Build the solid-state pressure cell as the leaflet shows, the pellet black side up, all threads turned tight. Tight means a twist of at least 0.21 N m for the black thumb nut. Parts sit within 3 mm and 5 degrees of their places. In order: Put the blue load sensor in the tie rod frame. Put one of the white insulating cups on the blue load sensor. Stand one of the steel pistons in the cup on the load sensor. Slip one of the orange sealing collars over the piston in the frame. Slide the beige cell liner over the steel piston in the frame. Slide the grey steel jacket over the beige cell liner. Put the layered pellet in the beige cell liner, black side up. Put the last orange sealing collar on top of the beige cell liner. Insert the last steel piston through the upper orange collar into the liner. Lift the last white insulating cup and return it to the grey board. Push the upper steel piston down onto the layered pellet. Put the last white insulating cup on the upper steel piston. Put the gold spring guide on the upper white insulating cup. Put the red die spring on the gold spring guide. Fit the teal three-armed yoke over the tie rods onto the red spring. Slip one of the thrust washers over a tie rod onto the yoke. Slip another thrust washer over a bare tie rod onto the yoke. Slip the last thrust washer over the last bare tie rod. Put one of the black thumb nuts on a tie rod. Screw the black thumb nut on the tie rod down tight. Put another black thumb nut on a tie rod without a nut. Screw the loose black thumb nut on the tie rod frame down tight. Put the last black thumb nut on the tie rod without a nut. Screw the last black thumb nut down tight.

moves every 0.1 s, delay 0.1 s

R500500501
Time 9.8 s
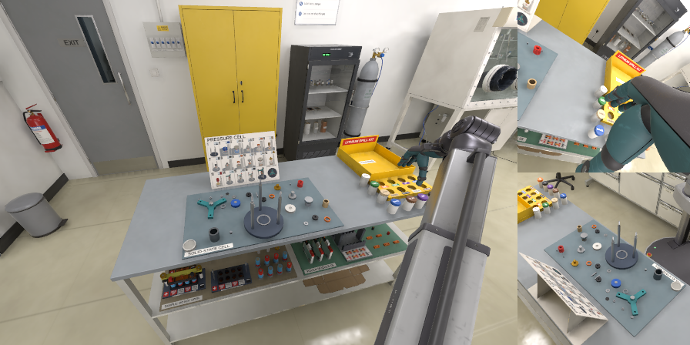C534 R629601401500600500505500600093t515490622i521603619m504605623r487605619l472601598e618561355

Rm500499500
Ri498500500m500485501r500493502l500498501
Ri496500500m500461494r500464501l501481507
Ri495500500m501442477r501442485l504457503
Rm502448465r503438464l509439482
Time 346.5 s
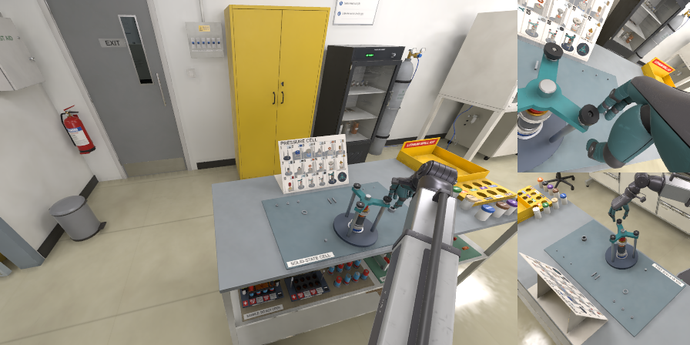C535 R635636397500600499530501595039t515520622i524575623m506574623r492532578l482532570e617592350

R471500516
R466500495i500501500
R473500480t508509499
R499500480t503503499
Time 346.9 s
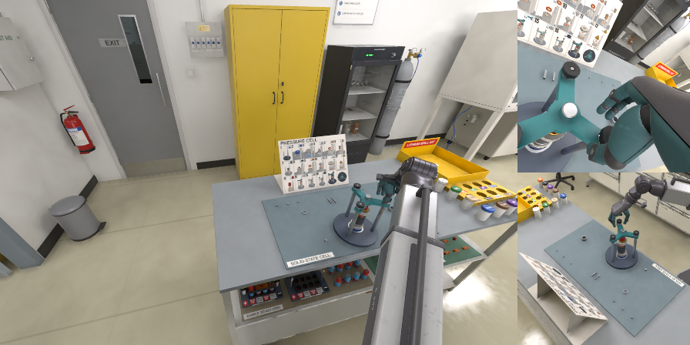C535 R623636396500600500530500595040t515520622i524575623m506575623r492532578l482532570e606593348

R523500487t500501500
R533500490t499499500
R529501493m499493499
R518501510i498494500
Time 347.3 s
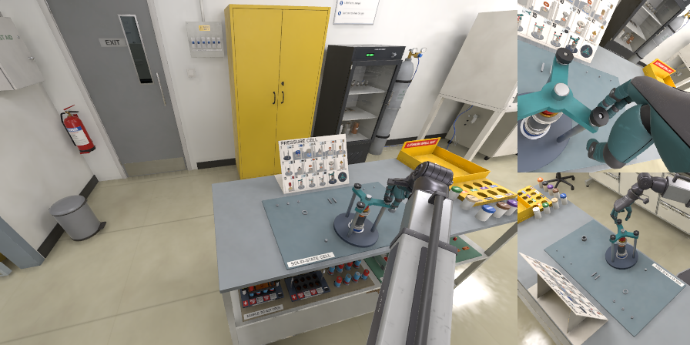C535 R634636391500600500530500595042t515520622i524580623m506576623r492532578l482532570e616592344

R505500527i499494500m500499500
R486500528i500498500
R472500515
R467500495t505504500i500501500
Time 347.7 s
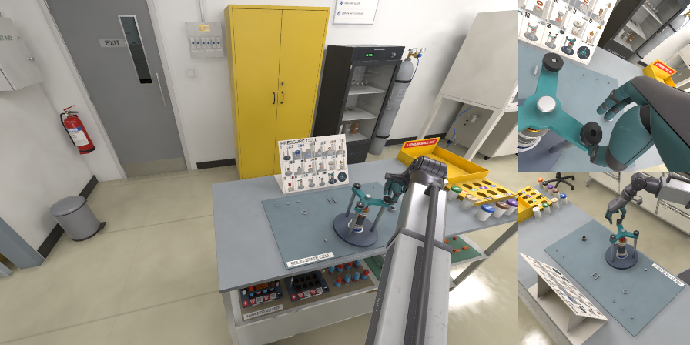C535 R630636400500600499530501595046t508514622i524574623m506575623r492532578l482532570e612592353

R473500481t509508500
R498500479t503504500
R522501486t501501500
R533501490t499499500
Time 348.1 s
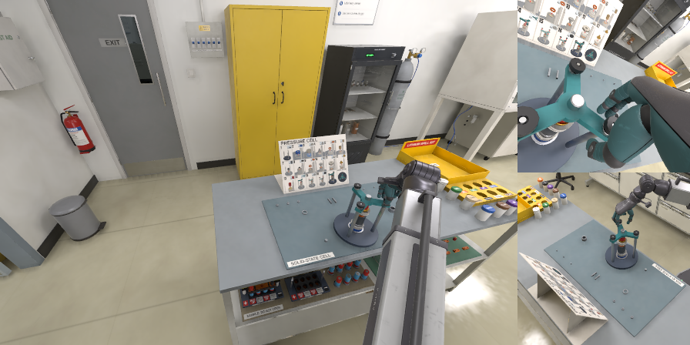C535 R627635393500600500530500596042t516521622i524575623m508582624r492532578l482532570e610592345

R530501493t499499500m499492499
R519501510i499494500
R506500527i499493500m500499500
R486500528i500498500
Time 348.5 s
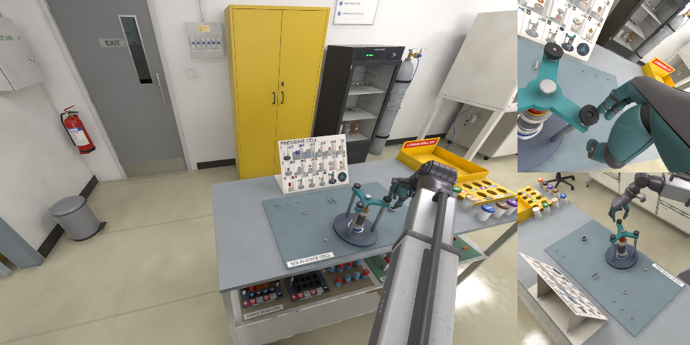C535 R635636397500600499530501595039t515520622i524575623m506574623r492532578l482532570e617592350

R471500516m500501500
R466500495i500501500
R473500480t509509500
R499500479t503504500
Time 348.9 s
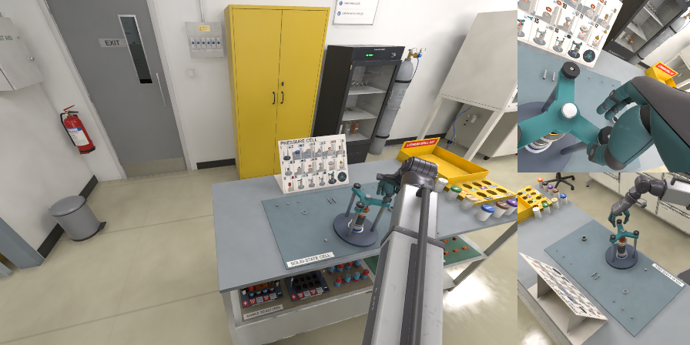C535 R623636395500600500530500595040t515520622i524575623m506575623r492532578l482532570e607592348

R522500486t501501500
R532501491
R530501493t499499500m498492499
R519501509
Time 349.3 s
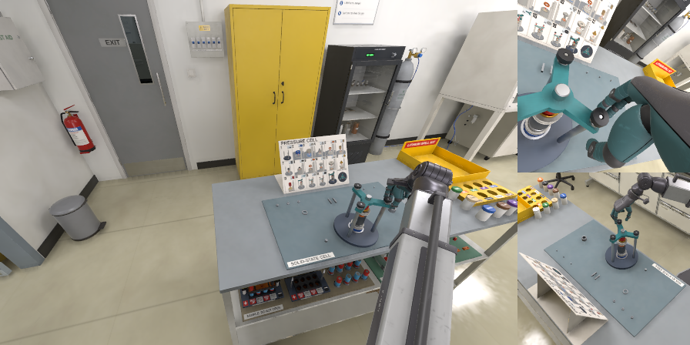C535 R634636391500600500530500595042t516520622i525580623m506576623r492532578l482532570e615592344

R506501527i499494500m500499500
R486500528i500499500
R471500516
R467500495
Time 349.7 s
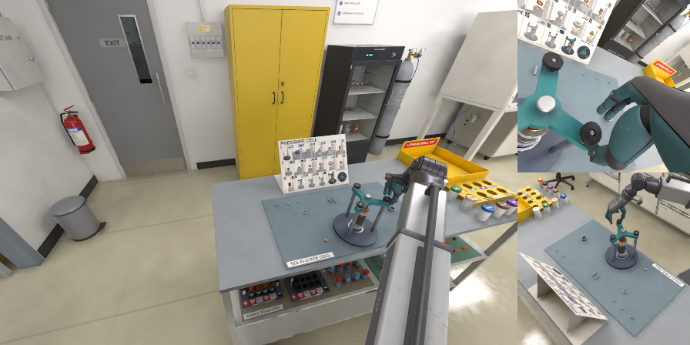C535 R627636400500600499530501595045t511515622i524575623m506575623r492532578l482532570e612592353

R474500480t508509500
R499500479t503504500
R522500487t501501500
R532500490
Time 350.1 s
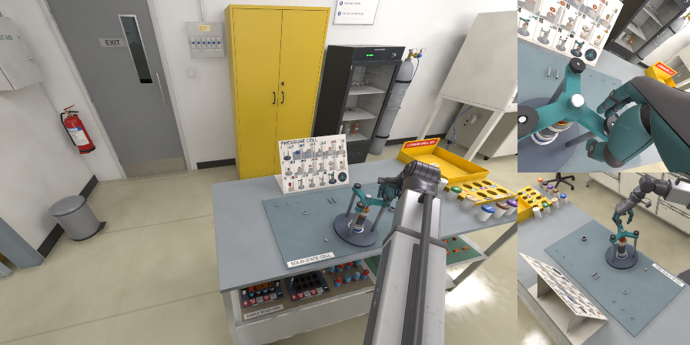C535 R627636393500600500530500595042t516521622i524575623m508581624r492532578l482532570e610592346

R530501492t499499500m498493499
R519501510m499496499
R506500528i498493500m500499500
R486500528i499498500
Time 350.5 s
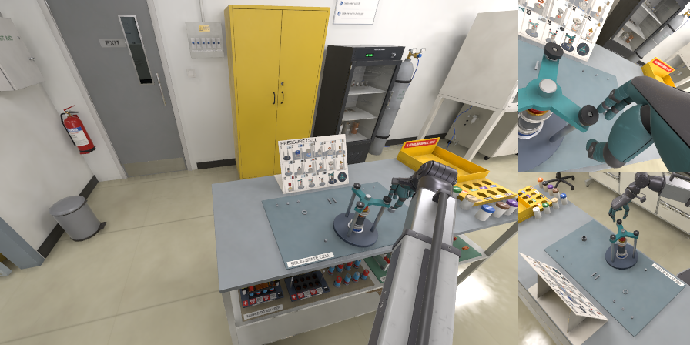C535 R635636397500600499530501595040t515520622i524575623m506574623r492532578l482532570e617592350

R473500517
R477500509i500501500
Rt509510499
Rt506510499
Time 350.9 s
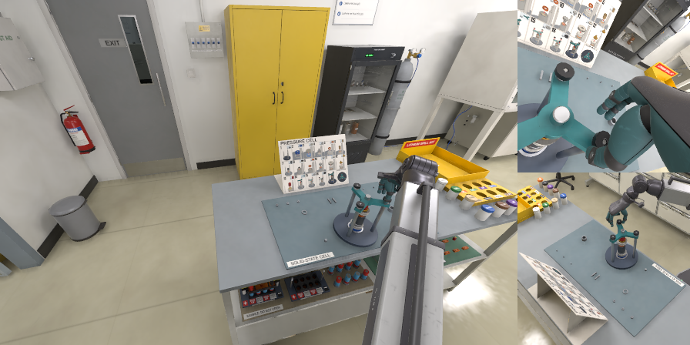C535 R627636402500600499530501595044t515516623i523575623m506575623r492532578l482532570e610592354

Rt503508499
R499500498t501507499
R489500487
R484500476t499504499
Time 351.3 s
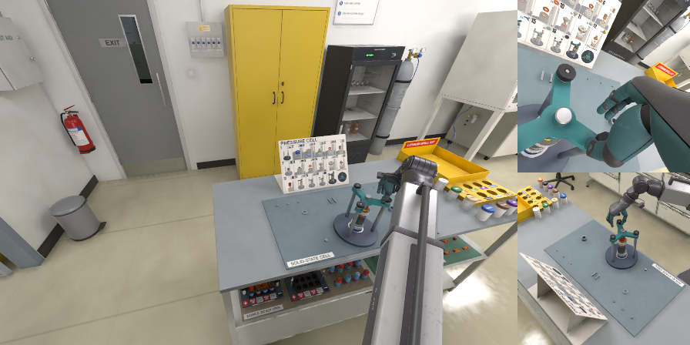C535 R624636398500600500530500595036t518524621i523575623m506575623r492532578l482532570e609592351

R500500478t498498500
R522500487t498496501
R532501491t498496501m499497499
R529501493m498492499
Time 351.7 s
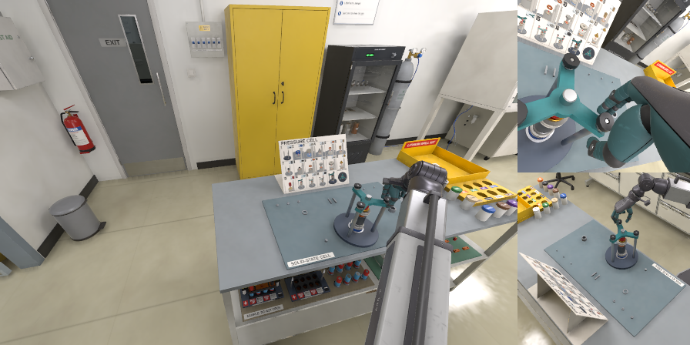C535 R631636392500600500530500595043t516521622i525581623m507578624r492532578l482532570e613592344

R518501510i499494500m499496499
R505501528i500494500m500499500
R486500529i500498500m500501500
R472500516i500500499
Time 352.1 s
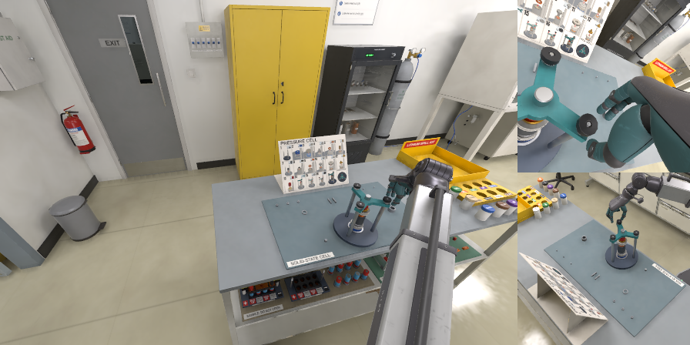C535 R633636400500600499530501595043t510517622i524574623m506574623r492532578l482532570e615592352

R467500495i500501500
R473500480t508509499i500501500
R499500479t503504499
R522500486t501501500
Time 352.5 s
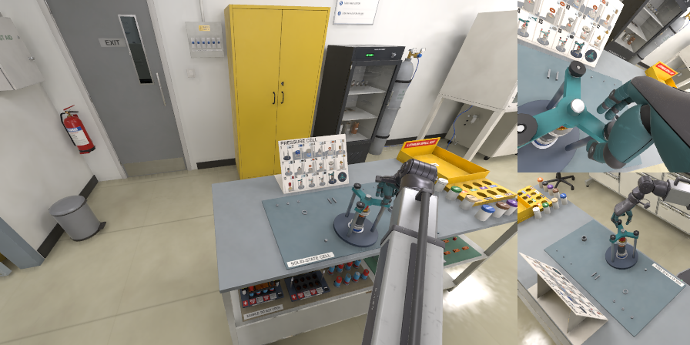C535 R624636394500600500530500595041t516521622i524575623m507578623r492532578l482532570e607593346

R532501490t499499500
R530501493m498492499
R520500510i498494500m500494499
R506500527i498493499m500499499
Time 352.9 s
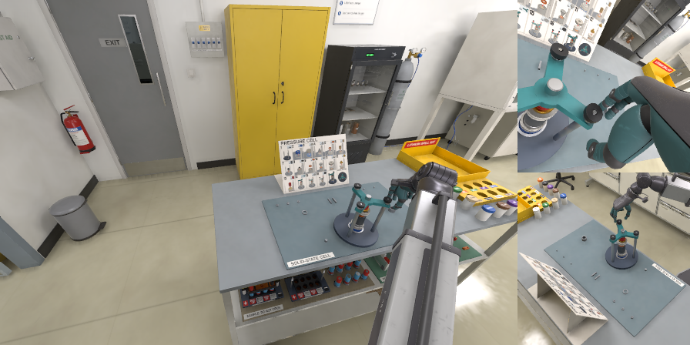C535 R635636393500600500530500595040t515520622i524576623m506575623r492532578l482532570e617592346

R486500528i500498500
R474500516m500501500
R482500499i500501500
R498500487t512508500i500501500
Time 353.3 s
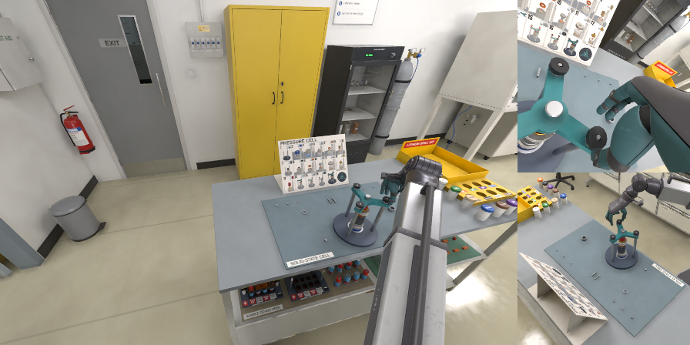C535 R629636399500600499530500595042t512517622i524574623m506575623r492532578l482532570e611592352

R504500489t508507500
Rt502502500
R501500500t499500500
hold
hold
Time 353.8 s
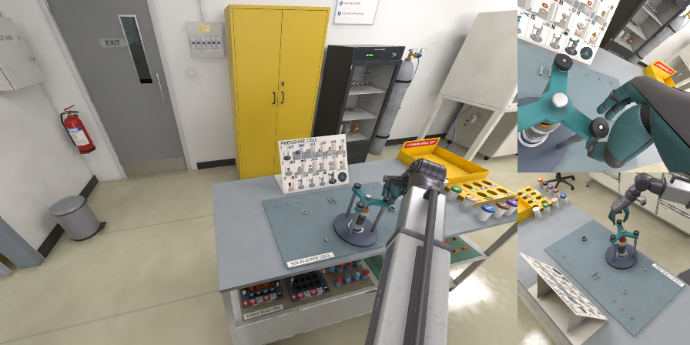C535 R630636396500600500530500595039t515521622i524575623m506575623r492532578l482532570e612592349

hold
Rt500503500i500496500m500497500
R501499500t500505500i500494500m500496500
R501500500i500494500m500496500
R500501501t500504500i500494500m500496500
Rt500504500i500494500m500496500
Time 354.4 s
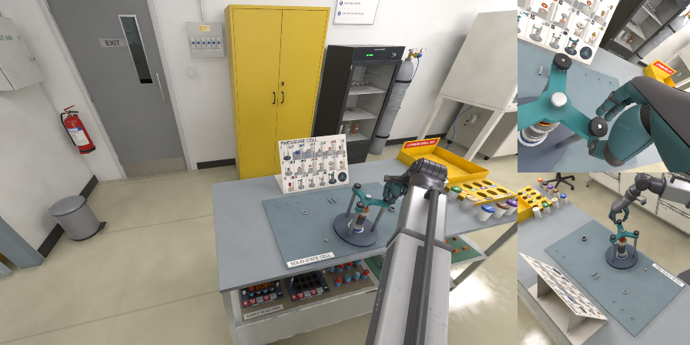C535 R630636396500600500530500595030t515525622i524569623m506571623r492532578l482532570e613592349

Ri500494500m500496500
Rt500499500m500496500
Ri500499500m500496501
Rm500496501
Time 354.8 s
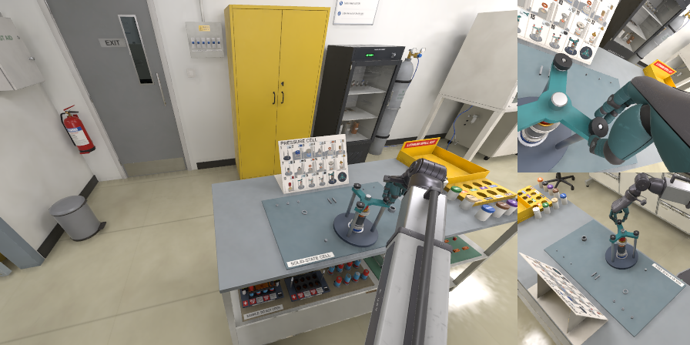C535 R630636396500600500530500595025t515525622i524565623m506566623r492532578l482532570e613592349

Rm500495500
Rt500508498i499494499m500497498
Rt502519495i498488498m500492496r500499496l501499497
Rt503529489i498483495m499487493l501499496
Rt503526490i498485496r500499496l502499496
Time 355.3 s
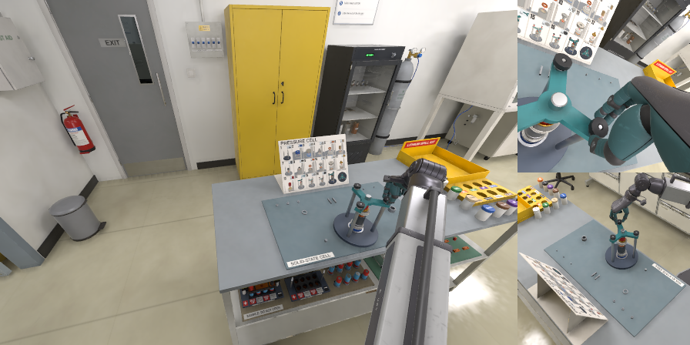C535 R630636396500600500530500595022t515527622i524564623m506564623r492531576l482532568e613592349

Rt502520493i498488497m500490496r500499496l502499496
Rr500499496l501500496
R500500500500502500500r500499496l501499496
R500500500500509500500i498487497r500499496l501499496
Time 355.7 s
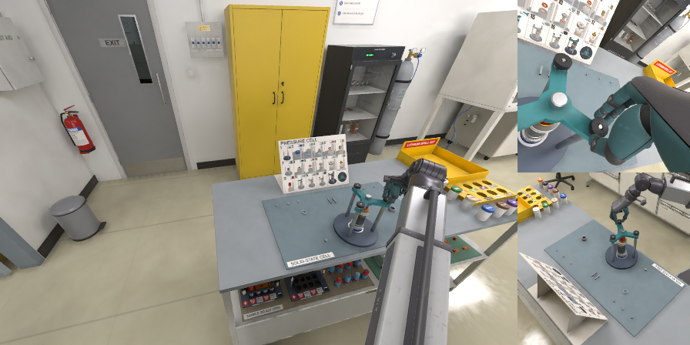C535 R630636396500600500531500595021t515527622i524564623m507564623r492530572l483531563e612592349

R500500500500516500500m499490496r500499496l501500496
R500500501500520500500r500499496l500500497
R500500500500521500500t505521492m499489495r500499496
R501500500500521499500t507525491i497487497m499487495r500499496l500500498
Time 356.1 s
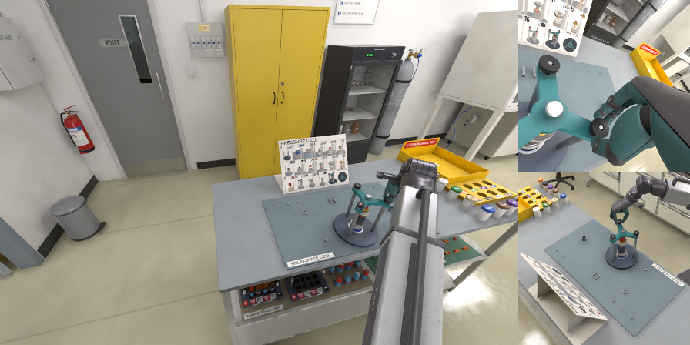C535 R630636396500600500559500581021t511527621i525562623m506564623r492528567l483530558e606592350

R500500500500521499500t509527489i497485496m499485494r500500496
R500500500500521500500t510529488m499485493l500501499
R501500500499521500500
R501500500499521500500t511529488i496485496r499501498
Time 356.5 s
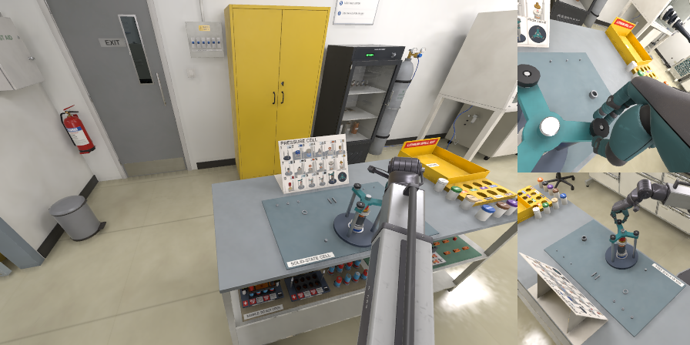C535 R630636396500600500578500562020t511527621i526562623m506564623r492529565l483531556e600592355

R500500500500520500500
R500500499500516500500t513529487
R500500499499511500500
R500500500499508500500t515529487r500500498
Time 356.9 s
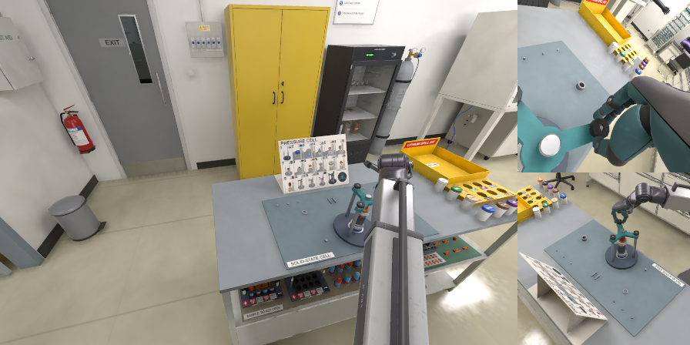C535 R630636396500600500591500542020t509528621i525562623m506564622r492529564l483531556e597592359

R500500500500507500500
R500500500500507500500
R499500501500507500500t516530487i496484495m499487494
R499500501500508500500
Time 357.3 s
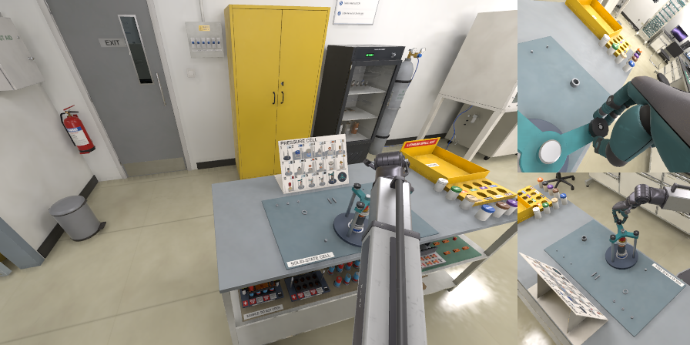C535 R630636396500600500594500533020t509528621i525562623m506563622r492529564l483531556e596592361

R500500501500498500500t518530487i496483495
hold
R501500500t511529487
hold
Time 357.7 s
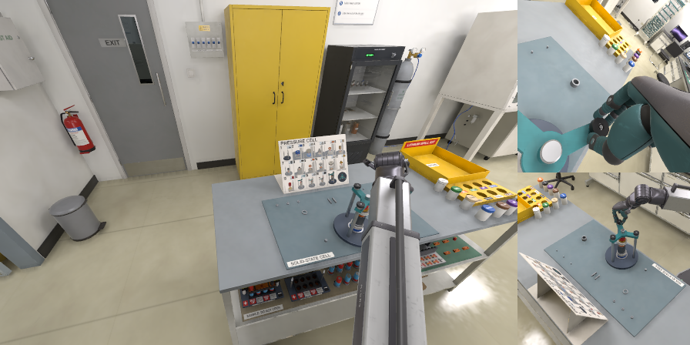C535 R630636396500600501593500536020t518527622i525562623m505563622r492529564l483531556e596592361

Rt507529487m500487495
Rt504517495i497490498m500493498r500500499
Rt500502500i500499500m500499500r500500499
R500499500t500499500i500501500m500501500r499500500l500500499
R500497500r499500500l500500499
R499498500499500500500t501500499i500501500m500501499r500500499l500500501
Rt501500499i500501500r501500500l500500501
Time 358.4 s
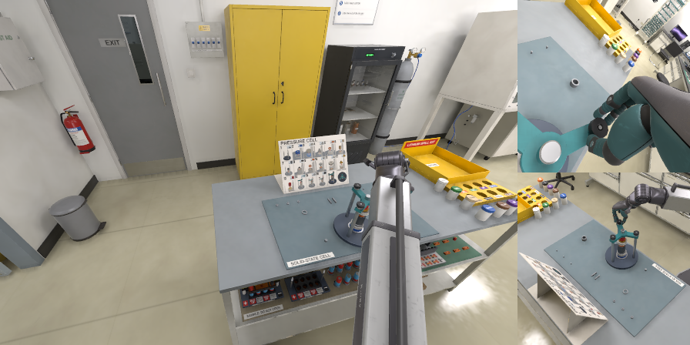C535 R630635396500600500594500535025t518525622i526565623m505565623r491529564l482531556e596592361

R500500501t501496499i500504500m500504499
Rt499494500i499511499m501509500r500500505l500500506
Rt498494501i498512499m501511501r499501510l500500509
Rt497497501i498507500m501507501l500500510
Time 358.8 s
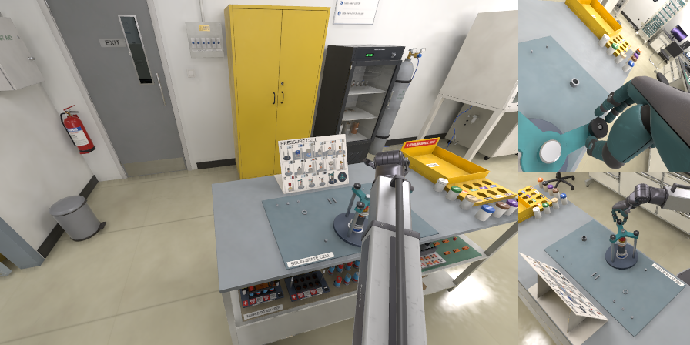C535 R630635396500600500594500535040t517520622i524575623m506575622r492529571l482531563e596592361

Ri499502500m501502500l500500504
R500500501500493500500i500499500m500499500r500501503l500501502
R500501501500477500500m500499500r500501503l500501502
R500501500500465500500r500501503l500501505
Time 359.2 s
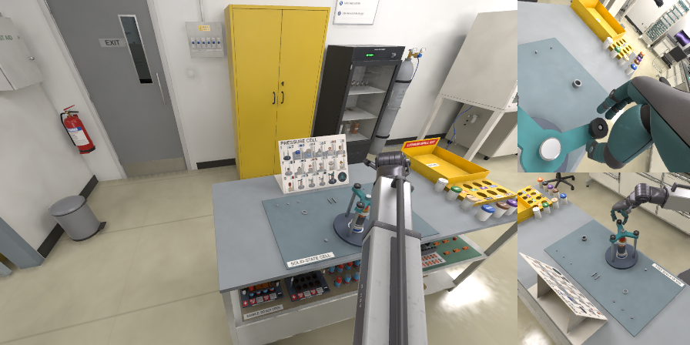C535 R630635396500600499583500555041t515519622i524575623m506575623r491530576l482532567e598592358

R501500500500461500500
R501500500500460501500
R501500500500459501500
R501500501501467500500
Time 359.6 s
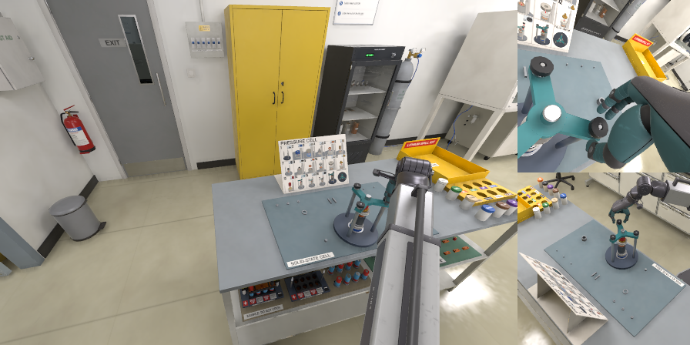C535 R630635396501600499538501592041t515519622i524575623m506575623r491531578l482532570e609592350

R500500501501483500500
hold
hold
hold
R501500501500500501500t500503500i500498500m500497500
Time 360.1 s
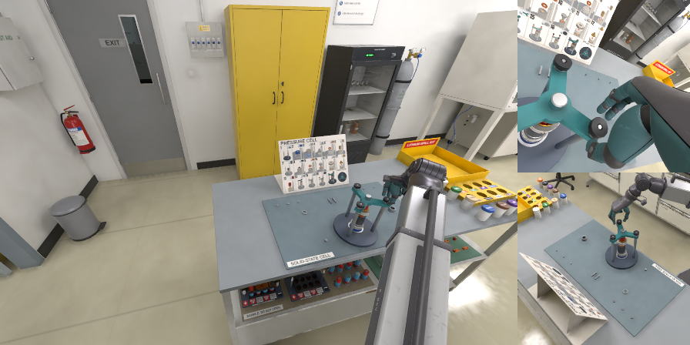C535 R630635396500600500530500595041t515519622i524575623m506575623r491531578l482532570e612592349

Rt500505500i500496500m500496500
R500501501m500496500
R500502500t500505500i500496500m500496500
Rt499504500i500496500m500496500
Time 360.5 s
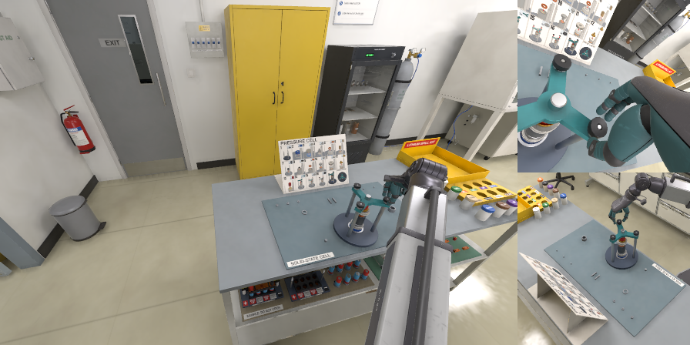C535 R630635396500600500530500595033t516524622i524572623m506571623r491531578l482532570e613592349

Rt499504500m500496500
Rt500505500i500496500m500496500
Rt500500499i500496500m500496500
Ri500496500m500496500
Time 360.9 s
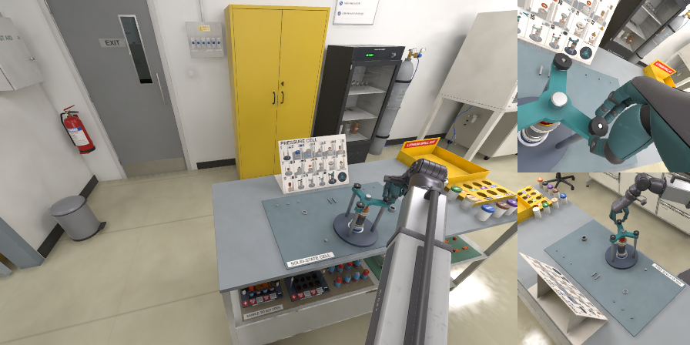C535 R630635396500600500530500595025t515527623i524568623m506567623r491531578l482532570e613592348

Rt500507498i499498499m500498499
R500500501t502519494i499494498m500494497r500499497l501500498
Rt503529489i498488497m500489495r500499496l501499496
Rt504531487i498486496m499487494r500499496l502499496
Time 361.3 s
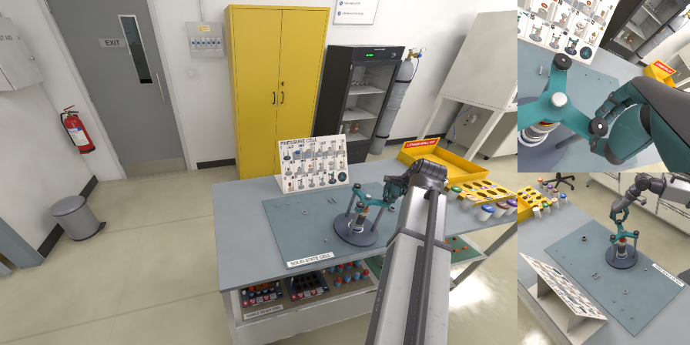C535 R630636396500600500530500595022t515528621i524566622m506565622r492530576l482532568e613592348

Rr500499496l502499496
Rt504529488r500499496l502500496
Rm500487495r500499496l501499496
R500500501500502500500r500499496l501499496
R500500501500509500500i498487497r500499496l500500497
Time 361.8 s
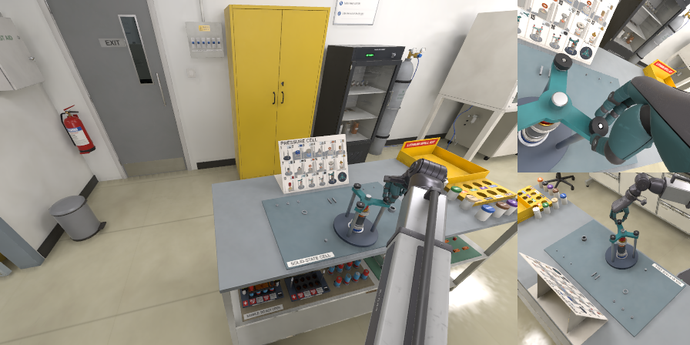C535 R630636396500600500530500595021t514529622i524566622m505565622r492529572l484530562e612592348

R500500502500516500500
R500500502500520500500r500499496l500500498
R500500501500521500500
R501500501500522500500t509529487m500486494r500500496l500501498
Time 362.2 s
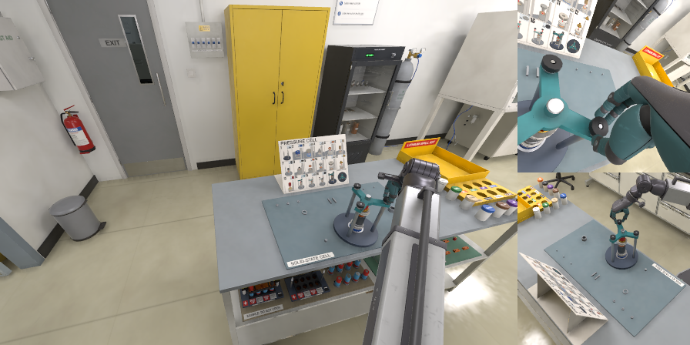C535 R630636396499600500552500585021t510529621i524565623m506565622r492528568l484530559e606592350

R501500502500522499500
R501500501499521499500t513529488
R500500501499521500500t515529487r500501497
R500500501500521500500
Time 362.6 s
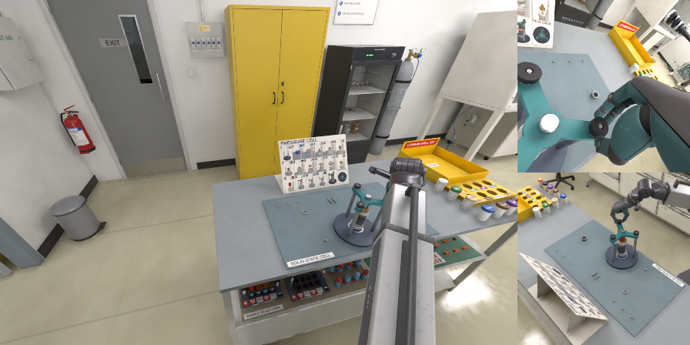C535 R630636396499600500579500562020t507530621i525564622m507565622r492528565l483531556e600592355

R501500501500520500500t517529487
R501500501499516500500
R501500501499511500500
R501500501500500500500t517530487i497488496m498484493
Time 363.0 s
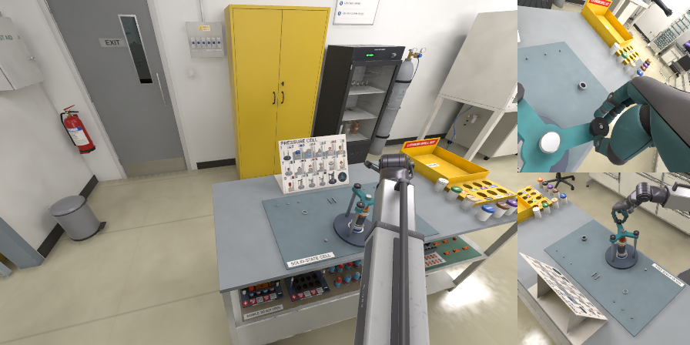C535 R630635396500600500591500542020t509530621i525564622m507566623r492529564l483531556e597592359

hold
R501500500t518530486m499484493
hold
hold
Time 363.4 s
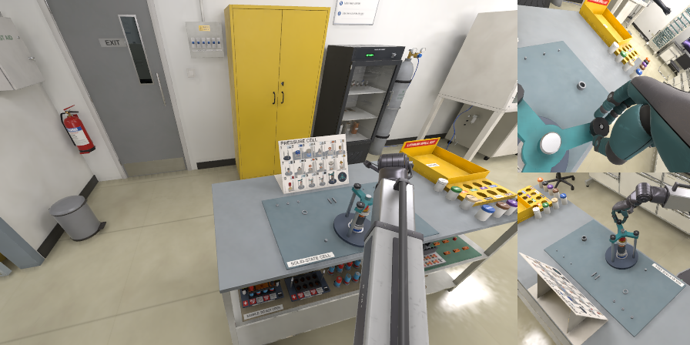C535 R630636396500600500589500546021t512529622i525564622m506566622r492529564l483531556e598592358

Rt515528488i497489497m499486494
R501499501t507513496i498495499m499493498r500500499
Rt499500500i500500499m500501500r500500501l501500500
R501497501t499500500i500501500r499500500l500500499
R501489500500500500500t500500499r500500499l499500500
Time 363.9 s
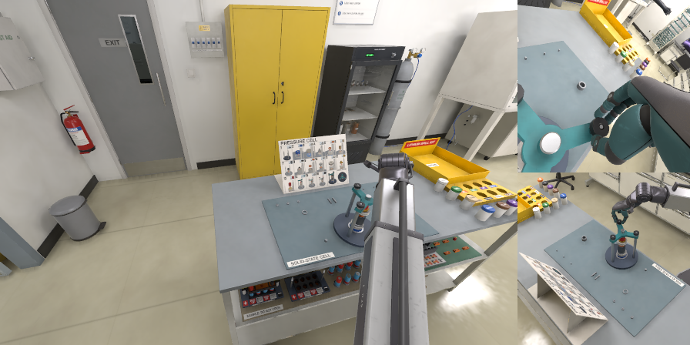C535 R630635396500600500589500546024t511527622i525565622m506567623r492529565l483531556e598592358

R500480500500499500500t501500499i500501500m500501499r500500499l500500501
R498476497500495500500t501498500i500502500m500502500r500500501l500500502
R495477493500490500500t502493500i500508500m500506500r500501505l500500504
R494484490500487500500t503491501i499512501m500509501r500501506l500500507
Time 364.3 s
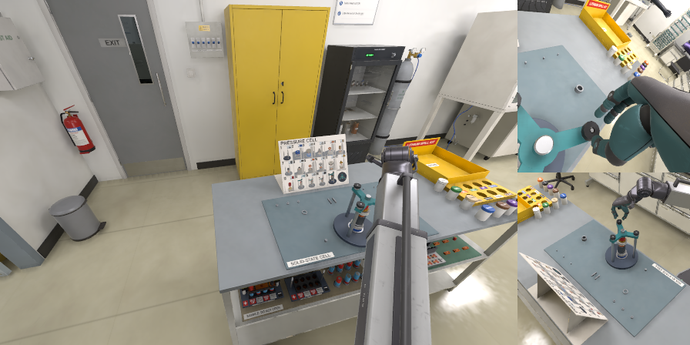C535 R629625394500600500585500553028t512525622i525568622m506569622r492529566l483531557e598584355

R494490490500487500500t503490501i499514501m500512501l500500510
R494493490500486500500t502490500i499513500m500512500r499502508l500500509
R494494489500485500500t501493500i500508500m500507500r499501507l500501507
R494494489500486500500i500503500l500501505
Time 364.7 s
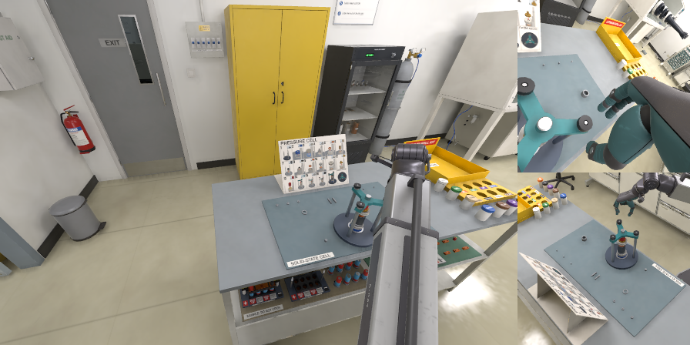C535 R626622390500600501574500568052t515515622i524583623m506582623r492530574l482531567e598581347

R494494489500486500500i500499500
R494494490499486500500i500498500l500501502
R494494491499487501500i500498500
R496496493500490501500
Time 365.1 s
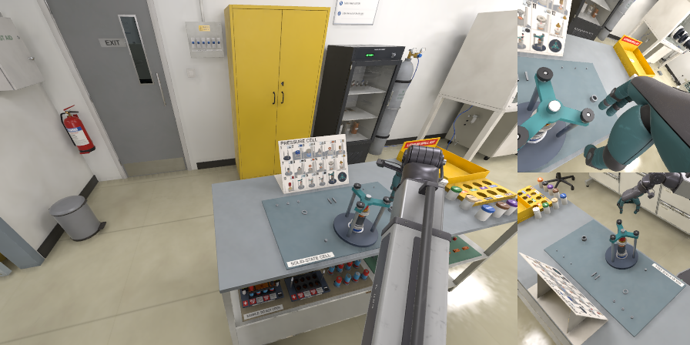C535 R624619385500600500558500582056t515512622i524583623m506583623r491531578l482532570e600579340

R498497495500493500500
R499498498500496500500
hold
hold
